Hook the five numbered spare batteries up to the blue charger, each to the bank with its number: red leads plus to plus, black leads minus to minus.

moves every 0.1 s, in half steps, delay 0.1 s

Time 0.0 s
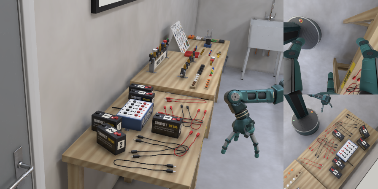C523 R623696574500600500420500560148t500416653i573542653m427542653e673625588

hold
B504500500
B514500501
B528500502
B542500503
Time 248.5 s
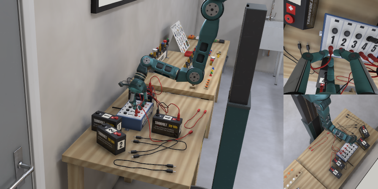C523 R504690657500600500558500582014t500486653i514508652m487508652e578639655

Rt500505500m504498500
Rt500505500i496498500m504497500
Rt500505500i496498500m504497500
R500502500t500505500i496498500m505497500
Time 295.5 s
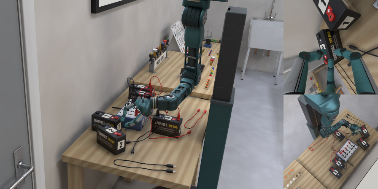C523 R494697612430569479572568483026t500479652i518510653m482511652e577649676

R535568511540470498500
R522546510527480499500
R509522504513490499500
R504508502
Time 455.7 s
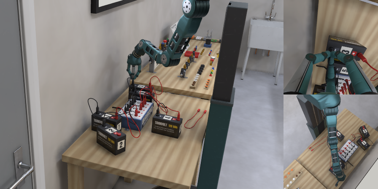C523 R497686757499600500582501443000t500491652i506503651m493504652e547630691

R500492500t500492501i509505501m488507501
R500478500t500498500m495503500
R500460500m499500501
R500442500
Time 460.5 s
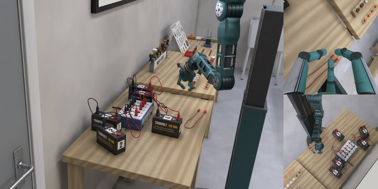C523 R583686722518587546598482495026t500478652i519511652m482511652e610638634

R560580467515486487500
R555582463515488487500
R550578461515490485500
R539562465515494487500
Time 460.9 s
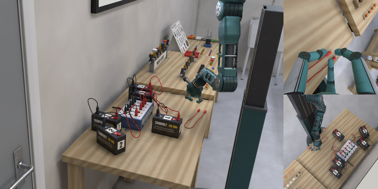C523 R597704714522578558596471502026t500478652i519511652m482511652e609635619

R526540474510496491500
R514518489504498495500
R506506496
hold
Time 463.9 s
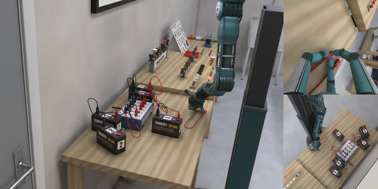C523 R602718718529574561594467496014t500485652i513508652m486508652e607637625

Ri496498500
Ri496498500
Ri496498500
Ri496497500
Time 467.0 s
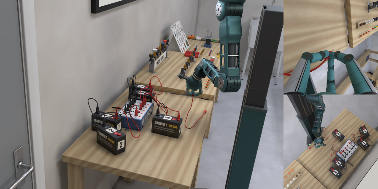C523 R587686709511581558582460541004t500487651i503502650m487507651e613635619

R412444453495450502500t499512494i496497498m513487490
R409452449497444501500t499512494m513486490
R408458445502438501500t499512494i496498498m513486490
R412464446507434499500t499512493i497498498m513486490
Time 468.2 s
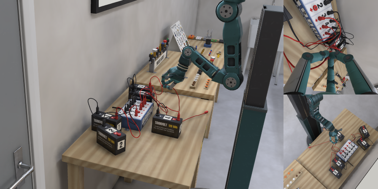C523 R540665681448569550481433572004t500487651i503502650m488507651e623637640

R475502487540446485500t499512493m512485490
R481502489540450483500t499509495i500499500m509488493
R482502492542450479500t499508496m509489494
R484504493543452477500t499509495m509489493
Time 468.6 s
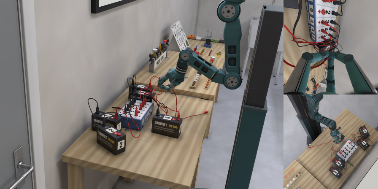C523 R535665678438563547454422543004t500486651i503502650m488507651e623638642

R485504494544452475500t499509495m509489493
R485504495542454475500t499509495m509489493
R485504495542456473500t499509496m509489493
R483506495543458471500t499510495m510488493
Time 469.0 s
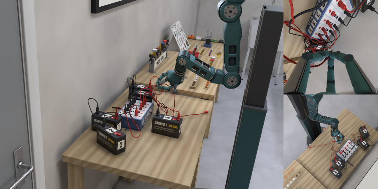C523 R532665677433560544433426499005t500486651i503502650m487507651e621638645

R481506494544458469500t499509496m509489493
R475506491544458469500t499509495m509489493
R471506487545460467500t499509495m509489493
R463508480544460465500t499510495m510488493
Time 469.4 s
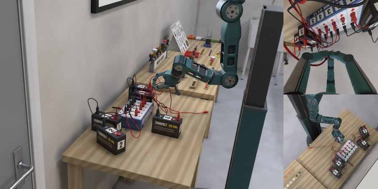C523 R528667675433561542426449457005t500486651i503502650m487507651e617639648

R455512474542462464500t499510495m510488492
R445520467541462461500t499509496i501500500m509489493
R438530462538464458500t499509496m509489493
R440546463532466453500t499509495m509489493
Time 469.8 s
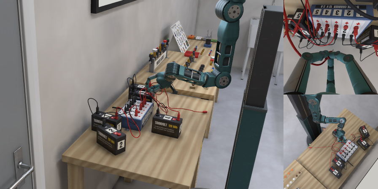C523 R517670669439566543436491424005t500486651i503502650m487507651e603639646

R446564470526470446500t499509495m509489493
R466574483520476445500t499509495i499499500m509489493
R487574494514480447500t499511495m511488492
R502560501508488462500t499512494i497498499m512487491
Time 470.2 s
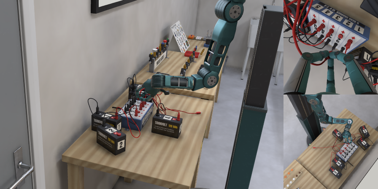C523 R509684664457578546456526414005t500486651i504502650m487507651e587637641

R504536502t499513494i496497498m513486490
R502518501t499512493i497498498m513486490
Rt500507497i493496495m510494495
hold
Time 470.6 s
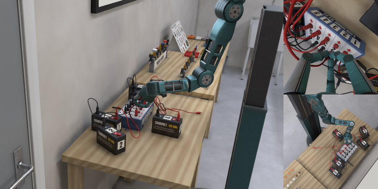C523 R509691664465582546463533413004t500487651i503502650m488507651e585637641

Ri493496495
hold
hold
R502504501
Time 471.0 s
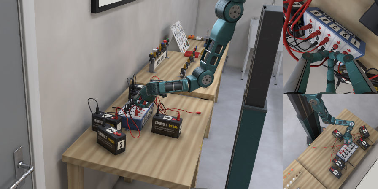C523 R509691664465582546463533413004t500486651i502501649m487507651e585637641

R502514501498498499500
R504524502496498498500
R502524501
R502518501
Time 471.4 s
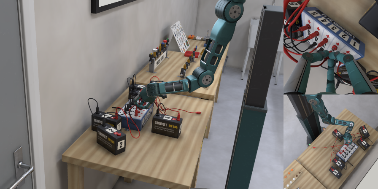C523 R510694665465583545463532413004t500486651i502501649m487507651e585637641

R500514500t500508496i494496496m511493494
R499510502t500510496i493496496m513493493
Rt500511495i492495495m514492492
Rm515492492
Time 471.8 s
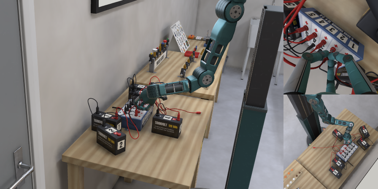C523 R510695664465582545463532413002t500486651i500500648m487507651e585637641

R497508503
R497510503
hold
hold
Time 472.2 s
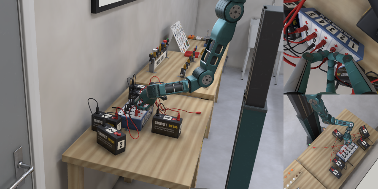C523 R510695664465582545463532413003t500486652i499500647m487507651e585637641

hold
R497500503
R497498503
R498492504
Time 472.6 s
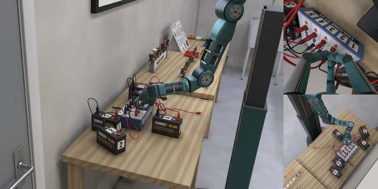C523 R510695664465583544463532412004t500486652i498499647m488507651e585637641

R499486502i495497497m513492493
Rt500509496i497498498m512493494
R500494500t500508496i498499499m510494495
hold
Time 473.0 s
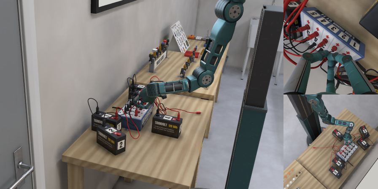C523 R509693665465583544463532412004t500486652i498499647m488507652e585637641

hold
hold
Rt500507497i500500501m508495496
Rt500505498i501501501m506496497
R501500498
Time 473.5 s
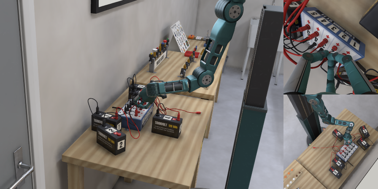C523 R509693665465583544463532412004t500486652i498499648m487507652e585637641

Rt500506498
hold
hold
R504500495506502511500
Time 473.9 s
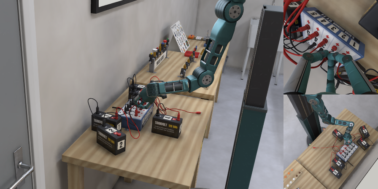C523 R509693664465583544463532412004t500486653i499499648m487507652e585637641

R508502492510502522500
R507508494509500519500
R503512499
R500512500
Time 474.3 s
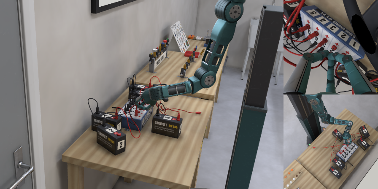C523 R510694664457576549459532414004t500486653i499499648m487507652e588637641

R498510499
R498508499
R500506500
R502506501t500507497i499499500m508495496
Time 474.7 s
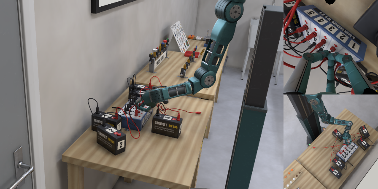C523 R510696664457576549459532414003t500486653i499499648m487507652e587637641

Rt500508496i497498499m510494495
R499506502t500510495i496497497m512493494
R499506502t500511495i494497496m513492493
Rt500512494i493496495m515491492
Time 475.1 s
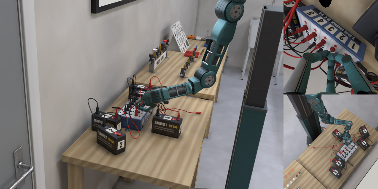C523 R510696663456576549459532414004t500486652i498499648m487507652e587637641

Rt500513493i492495494m516491490
hold
Rm516491491
hold
R499500502
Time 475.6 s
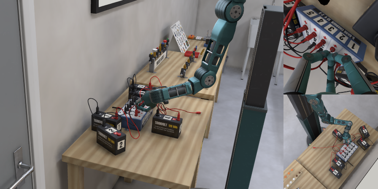C523 R510696663456576549459532414004t500486652i497498647m488507652e587637641

R499494502497500497500
R498494504491500485500
R497496503485500474500t500509496i498499498m511494494
R497500501487500479500
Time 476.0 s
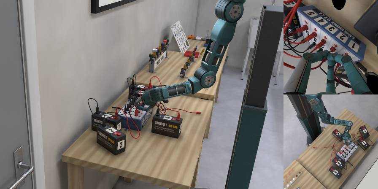C523 R510695664462580546461531413002t500487652i497498647m490506651e586637641

R498506499t500509496i496498498m511494494
Rt500501500i506504505m500500501
R500504500t500504500i504502505m502499501
Ri503502505m503498501
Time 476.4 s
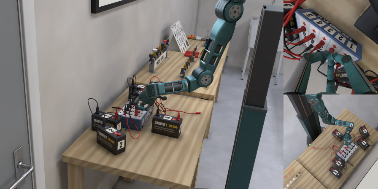C523 R510696664467585542463530412003t500487652i498499648m488507652e584637641

Rt500506500m505497500
Rt500507499m507496499
Rt500508498m508495498
R500498500t500510498m509495498
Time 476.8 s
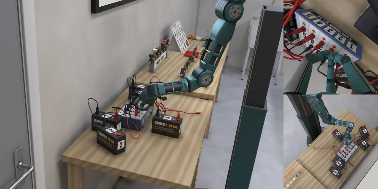C523 R510696664467584542463530412001t500488655i499500652m489507655e584637641

R501498498502502501500t500510498m510494498
Rt500511498m510494497
R500502500t500511495i496498498m512493494
Rt500517491i489494493m519489488
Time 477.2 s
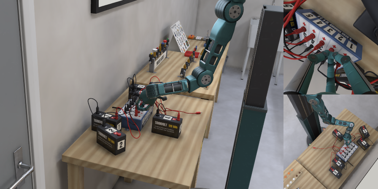C523 R510696663467584543462530412000t500489657i501500653m490506657e584637641

Rt500522488i483490488m525486483
Rt500522488i483490487m525486483
hold
hold
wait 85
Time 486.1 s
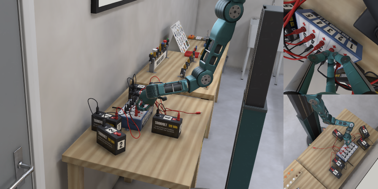C523 R510696664467584543462530412000t500490656i500500652m491505656e584637641

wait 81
R501492498t500521489i484491489m524486484
R504482495t500512492i493496493m515491489
R508464491t500498496i508505499m500500495
R512448488t500489497i517510501m491505497
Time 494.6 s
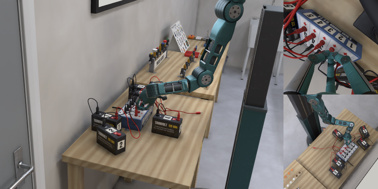C523 R511694663467584543462530412000t500490655i501500651m491505656e585637641

R512432483i517510502m491505498
R511426485498502504500
R498430499490510518500
R485440515484518532500t500499500m498501500
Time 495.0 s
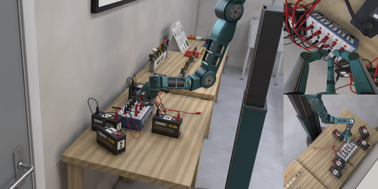C523 R513682660466584543462529412021t500480653i516509652m484509653e588637641

R475448522479526543500
R475456522477532549500
R478464521476536551500
R479474517477538549500
